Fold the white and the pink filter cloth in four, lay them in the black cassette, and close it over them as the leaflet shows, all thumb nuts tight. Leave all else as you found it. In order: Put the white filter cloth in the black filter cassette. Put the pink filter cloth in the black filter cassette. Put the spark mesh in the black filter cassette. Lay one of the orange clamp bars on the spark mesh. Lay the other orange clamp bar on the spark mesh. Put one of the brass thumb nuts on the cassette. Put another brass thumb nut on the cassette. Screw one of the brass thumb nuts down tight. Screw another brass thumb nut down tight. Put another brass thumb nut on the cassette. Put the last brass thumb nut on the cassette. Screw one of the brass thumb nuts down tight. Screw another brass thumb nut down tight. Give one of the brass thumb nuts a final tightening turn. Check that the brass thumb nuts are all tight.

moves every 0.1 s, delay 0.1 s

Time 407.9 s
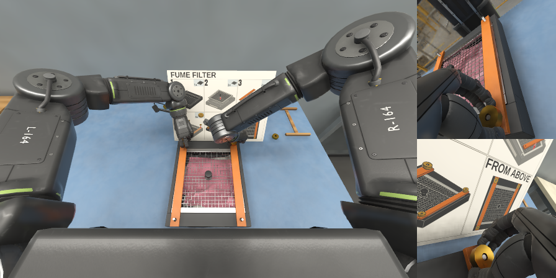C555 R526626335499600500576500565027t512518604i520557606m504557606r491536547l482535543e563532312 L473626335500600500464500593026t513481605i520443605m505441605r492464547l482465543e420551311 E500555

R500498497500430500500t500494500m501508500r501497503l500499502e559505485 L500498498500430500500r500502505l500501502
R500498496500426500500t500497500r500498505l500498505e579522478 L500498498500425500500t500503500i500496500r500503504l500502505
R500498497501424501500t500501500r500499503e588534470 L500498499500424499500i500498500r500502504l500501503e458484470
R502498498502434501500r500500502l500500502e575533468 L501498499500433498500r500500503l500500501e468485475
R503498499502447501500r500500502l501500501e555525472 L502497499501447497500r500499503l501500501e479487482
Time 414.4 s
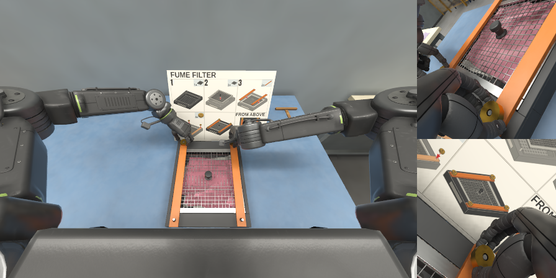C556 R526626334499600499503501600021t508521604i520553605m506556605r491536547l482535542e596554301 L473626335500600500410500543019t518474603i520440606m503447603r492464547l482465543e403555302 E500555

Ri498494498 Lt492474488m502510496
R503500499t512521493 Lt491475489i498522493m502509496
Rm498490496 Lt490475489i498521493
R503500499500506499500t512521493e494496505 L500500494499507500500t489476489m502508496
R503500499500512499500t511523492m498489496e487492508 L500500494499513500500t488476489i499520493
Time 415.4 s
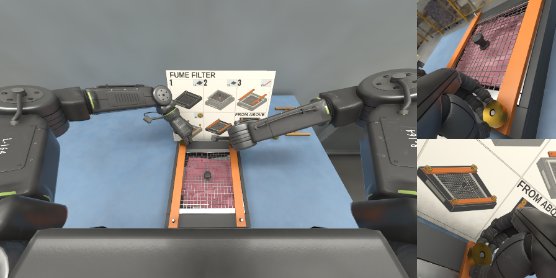C556 R526626334499600500529501596020t513521604i521555605m505553604r491536547l482535542e587549306 L474627335500600500424500566002t501462598i520443605m504453601r492464547l482465543e406556305 E500555

R499500500t508523492m500494498 Lt511494499i499514496m500505499
Lt509502503i500510498m500503501
Rt508522493i497489497m500495498 Lt509505504i500507499m500501501
Rt507519494i498490497 Lt509509505i500505499m500499501
Rt503509498i499496499m500498499 Lt510511505i499503499m500498500
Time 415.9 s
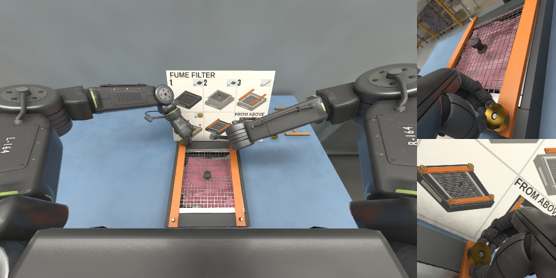C555 R526626335499600500532501595021t513521604i521555605m505553604r491536547l482535542e585548308 L474626335500600500427500569000t503458598i520446605m505450604r492464547l482465543e408556306 E500555

Rt500499500i501500500m499500500e497496501 Lt510512505m500498500r500500501l500500501
Ri500501500m500501500 Lt510513506i500502500r500501502l500501502
Rt500499500i500502500m500502500 Lm500498501r500501503l500501503
Rt501499500i500503500m500503500 Lt510513506i500502500r500501503l501501503
Rt501497500i500504500m500504500 Li500502499r500501503
Rt501491500i500509500m500510501r500500503l500499503 Lr500501503l501501502
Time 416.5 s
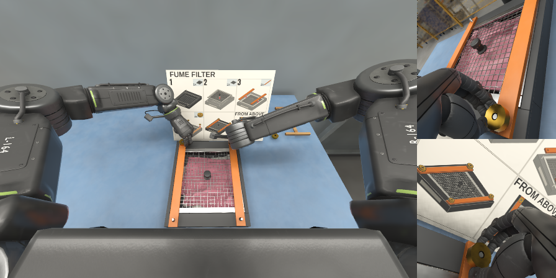C555 R526626335499600500533501595026t512519604i521558605m505556605r491536547l482535542e584546308 L474625335500600500427500569002t502461599i520446606m505447605r492465550l482466546e407556306 E500555

Rt501489500i499508500m500511501r500499503 Lt511513505i500501499
Rt500489500i499506500r500498506l500498505 Lr500500502l500500502
Rm500505500r500499503l500499502
Rr500500503
Rr500500502l501500501
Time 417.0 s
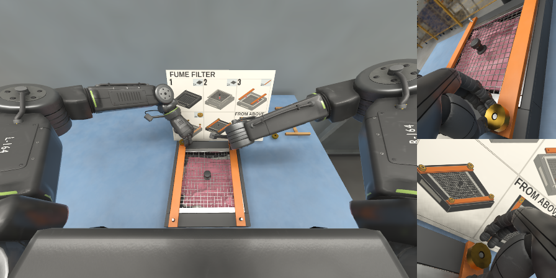C555 R526626335500600499532501595047t513508604i520567605m505567605r491534552l481533547e584546308 L474625335500600500428500569002t502461599i520446605m505447605r492466553l482467548e407556306 E500555

R498498499t500500499e497494501 L493501498m500499500
R498496499t500501500r500500502e495491501 L493499498r500500501
R498492499t500503500l500500501e497485500 L493495498
R498488499t500504501l500500501e497483499 L493490498
R498488498l500500501e497485499 L493490498
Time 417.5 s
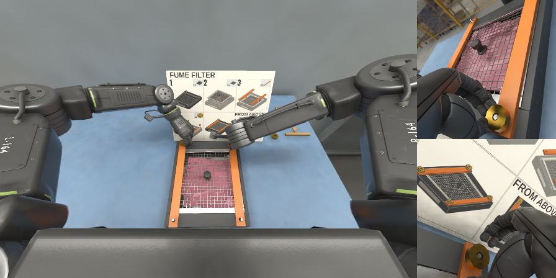C555 R526625335500600500532501595047t513508604i520567605m505568605r491534555l482533548e583544308 L474625335500600500428500569004t502462599i520445605m505446605r492466554l482467549e407556306 E500555

R498491499l500500501 L495493498
hold
hold
Rl501500501 Lt501502501i500500501r500500501l500500501
Li500499500
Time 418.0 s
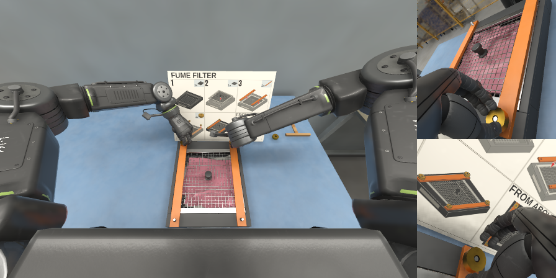C555 R526623335500600500532500595044t513511605i520567605m505568605r491534555l482533549e584540308 L473623335500600500427500569016t513474604i520447605m505444606r492466555l482467549e408554306 E500555

Lm500502499
Lt500501500
hold
Lm501502500
R501500499
Lm500502500
L500500499m500502499
R500499498
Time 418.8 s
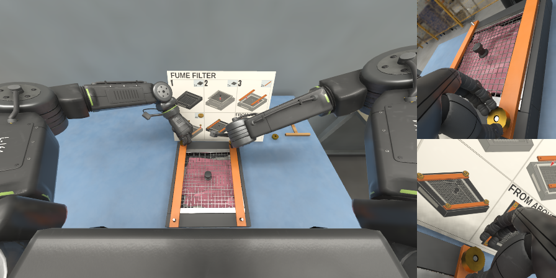C555 R526623335500600500532500595044t513511605i520567605m505568605r491534555l482533550e584541308 L473623335500600500427500569018t513476605i520446605m506445605r492466555l482467550e407554306 E500555

Lm500502499
hold
R501495499t500498500i500503500m500502500 L498495500t500504500i500496500m500498499
R506482499500499500500e502478493 L493482502500498500500t500510500i500490500m500491499
R515472499500498500500e512468485 L483470505500490500500t500515500i500485500m500483499
R529471499500493500500 L466469511500473500500m500486501
R543478498500490500500 L449474517500456500500
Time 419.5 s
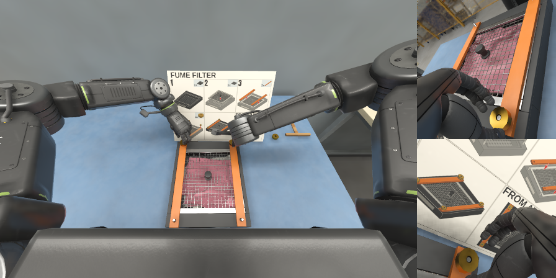C555 R528619335500600500532500595048t513509605i520570605m505570605r491534555l482533550e585535306 L472619335500600500425500567035t513484605i520437605m506437604r492466555l482467550e406552304 E500555

R554486497500486500500e566502453 L435482522500445500500m500499501e449491453
R560492497500485500500e573520443 L429488526500439500500e452492451
R564497499501484500500e575535433 L429492531500438500500e462493454
R566501502501484499500e566543428 L436497539500437500500e473495466
R568505507501483499500e554545427 L449502551501437500500e489495485
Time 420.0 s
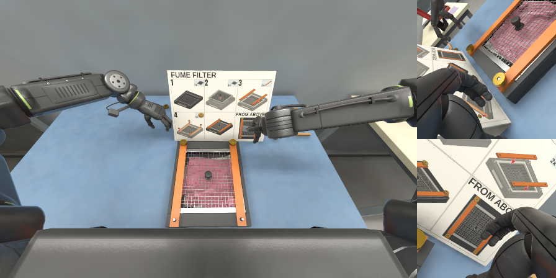C555 R550613335499600500513500599048t513509605i520570605m505570605r491534555l482533550e615540282 L446612346500600500400500495049t513491605i520430605m506430606r492466555l482467550e385548285 E500555

R570508512501481499500e541541431 L462508562501438500500e505494506
R572510516501480499500e528531440 L472512571501439500500e518492522
R569513518501480499500 L479515577502440500500e529495534
R560516520501482499500 L486518579502442501500e538504541
R546520523501486500500e502509494 L493522577502446501500e549511549
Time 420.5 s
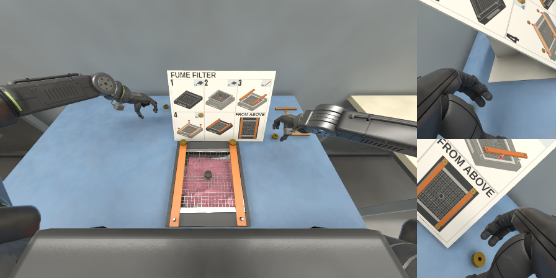C555 R577617340500600499487501599048t513509605i520570605m505570605r491534555l482533550e626551260 L431616372500600498437499422049t513491605i520430605m506430606r492466555l482467550e391547293 E500555

R528525525501491500500 L502527573502454501500
R513529525 L509530566503463501500
R504530521 L515532554503476501500
R500527516 L516530540
L513522524
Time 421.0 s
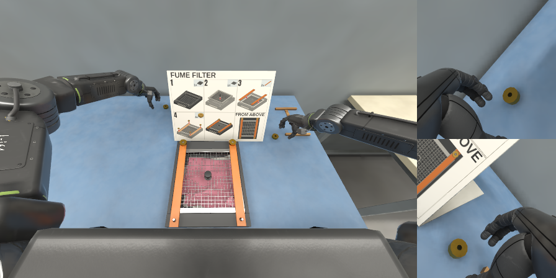C555 R586626349500600499477500597048t513509605i520570605m505570605r491534555l482533550e624553265 L431625396500600498484498401049t513491605i520430605m506430606r492466555l482467550e409554306 E500555

R498508503
R498502500
hold
hold
hold
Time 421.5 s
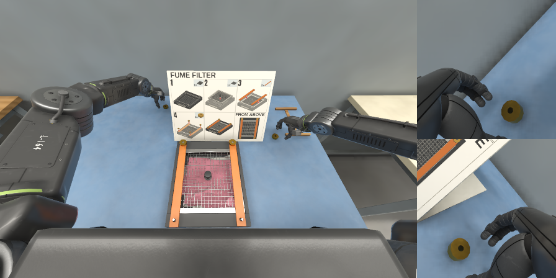C555 R586631351500600500477500597048t513509605i520570605m505570605r491534555l482533550e623554268 L435631403500600500488500401049t513491605i520430605m506430606r492466555l482467550e418561311 E500555

L500500498
hold
hold
hold
R492502499 L505503499500497500500
R485506499 L511507500500495500500
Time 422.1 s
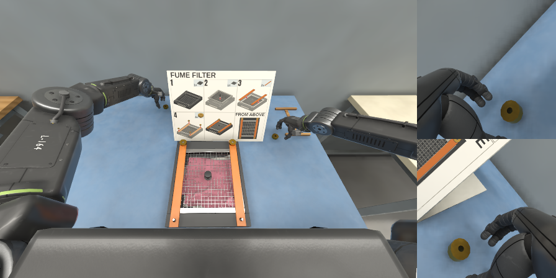C555 R586631351500600500477500597048t513509605i520570605m505570605r491534555l482533550e623554268 L435631403500600500488500401049t513491605i520430605m506430606r492466555l482467550e418561311 E500555

R482511499 L513511501500494500500
R484513498 L512513500500495500500
R489515498 L508514499500496500500
R493515498 L505514498
R497511498 L502510498
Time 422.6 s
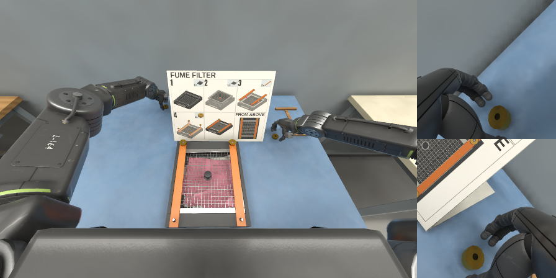C555 R580636351500600500477500597048t513509605i520570605m505570605r491534555l482533550e621557272 L439636403500600500495500400049t513491605i520430605m506430606r492466555l482467550e423564312 E500555

hold
R499502499 L500502498
hold
hold
hold
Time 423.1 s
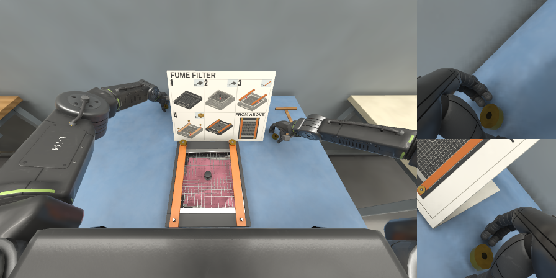C555 R580638351500600500477500597048t513509605i520570605m505570605r491534555l482533550e621557273 L439638403500600500495500400049t513491605i520430605m506430606r492466555l482467550e424565312 E500555

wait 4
Rt500505500i500494500m500495500 L499498498t500494500i500506501m500506500
Rt500511500i500489500m500489500 Lt500488500i500511501m500512500
Rt500512500i500488500m500488500 Lt500488500i500512500m500513500
Rt500508500 Lt500490500i500506500m500506500
Rt501510498i499494499m500495499l500500499 Lt500496500i500505500m500505500
Rt502524492i498488497m500489496r500500498l500500498 Lt500500499i500501499m500502499
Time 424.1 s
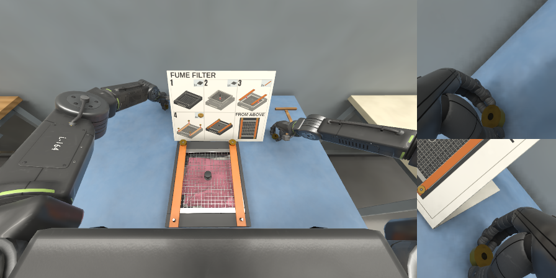C555 R580638351500600500477500597025t513520605i520557605m505558605r491534555l482533550e621557273 L439638403500600500495500400025t513479605i520442606m506442606r492466555l482467550e424565312 E500555

Rt504536482i498482493m500482491 Lt501489497i499507498m499508497r500500499l500500499
Rt503534484r500500498l501500498 Lt502478493i498511497m499512495r500500497l500500498
Rt502524490i498487496m499486494r500500498l501500498 Lt503471489i498514496m499513494
Rt502522491i498489496r500500498 Lt503471488i498515495m500513494l501500498
Rt502520492i498491497m499488495r500500498l500500498 Li498516495m500514494r500500498l501500498
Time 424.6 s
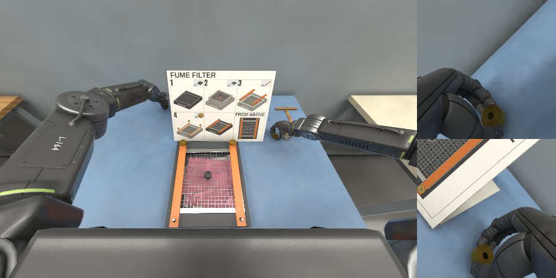C555 R580638351500600500477500597020t513524604i520555605m505558605r491534552l483533547e621557273 L439638403500600500495500400021t513477604i520443605m505445605r492466553l482467548e424565312 E500555

Rt502518494i499492498m500489496r500500498l500500498 Lt503473490m500513495r500500498
Rt502517494m500490496r500500498 Lt502476492i498514496m499512496r500500498l500500498
Rt502517495i499493498r500500498l500501498 Lt502480493i498512496m499510496r500500498l500500498
Rt501516495m500491497r500501498 Lt501484495i498509497m499508497r500500498
Rr500501498 Lt501488497i498507498m500506498r500500498l500500498
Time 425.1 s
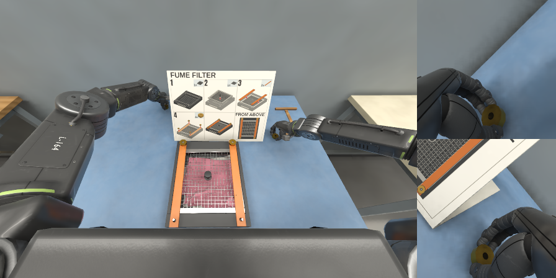C555 R580638351500600500477500597021t513523604i520556605m504557605r492534549l482534544e621557273 L439638403500600500495500400021t512478604i521444605m505445605r492466550l482467545e424565312 E500555

Rt501516495l500501499 Lt501490498i499506499m500505499r500499498
R499492498r500501499 L499493497l500499499
R499481495t501518494m500490496r500501499 L498481496
R498470492500496500500t501521493i498489497m500487495 L494470490500501500500t501490497m500504498r499499499
R495464487500489500500r500501499 L490463480500503500500t501491498i499505499l500499499
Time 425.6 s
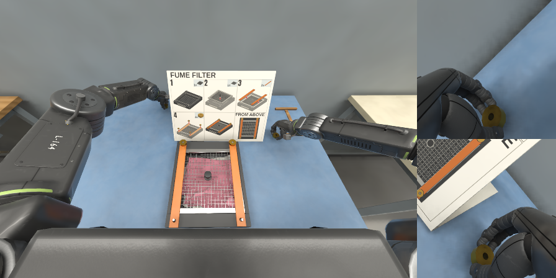C555 R580634350500600500476500597021t513523604i520555605m505557605r492536548l482535543e622556270 L439634403500600500495500400022t512479604i521444606m505445606r492465548l482466543e421561311 E500555

R490462482500476500500t502523492i498488497m500486495e505492490 L484462465500505500500t501493499i499504499m500503499l500499500e450466478
R484462477500461500500t503525490i498488496m500485494e506486485 L478462450500508500500t502489497i499506498m500504498e437467465
R478464474500449500500t503527490i498487496e503487490 L476463438499509499500t502485496i498508498m500507498
R471465474500442501500t503525490i499488496 L479465430499509499500r500499500
R464470475500440502500t502523492i499490497m499487495 L488470424499503499500t502483495i498509497m500508497e441484445
